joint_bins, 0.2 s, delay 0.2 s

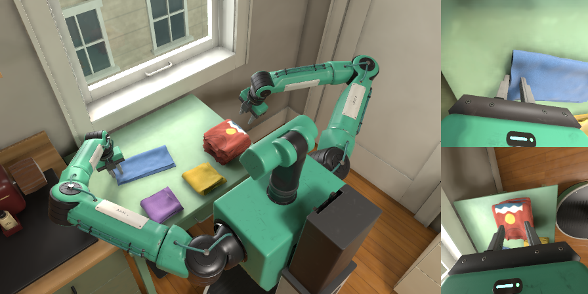R joints 129 64 -113 131 94 -81 -25, 475 -278 961, 31 0 -95, -95 -1 -31, 44. L joints 100 32 -119 74 -66 67 20, 704 223 776, -3 -13 -99, -24 -96 14, 23. Torso joints 490. Base. Camera -249 470 1912, 51 -44 -74, -64 -77 1

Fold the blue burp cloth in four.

128 128 128 128 128 128 128 102 127 129 129 129 129 127 127 32 128 128 128 128
